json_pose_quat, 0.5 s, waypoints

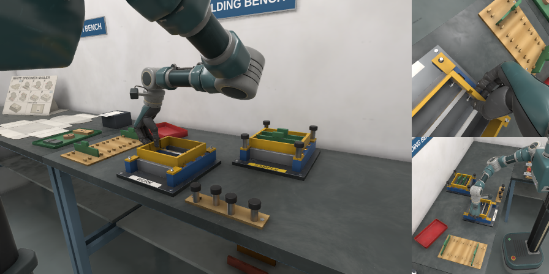R 482 24 73, -4 -35 -94, 18 92 -35, 8, tips 16 34 124, 21 58 125, 4 56 125, -12 52 121, -28 53 109. Base. Camera -244 -347 347, 92 24 -30, 24 -97 -3
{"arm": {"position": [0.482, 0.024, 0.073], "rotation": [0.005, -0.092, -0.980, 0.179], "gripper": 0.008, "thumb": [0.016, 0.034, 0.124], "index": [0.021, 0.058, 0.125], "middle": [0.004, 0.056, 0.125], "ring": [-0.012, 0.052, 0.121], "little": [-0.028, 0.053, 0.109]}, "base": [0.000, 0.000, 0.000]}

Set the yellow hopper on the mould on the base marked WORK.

{"arm": {"position": [0.482, 0.024, 0.088], "rotation": [0.006, -0.091, -0.979, 0.183], "gripper": 0.027, "thumb": [0.015, 0.025, 0.124], "index": [0.021, 0.068, 0.125], "middle": [0.004, 0.067, 0.125], "ring": [-0.012, 0.065, 0.121], "little": [-0.028, 0.066, 0.109]}}
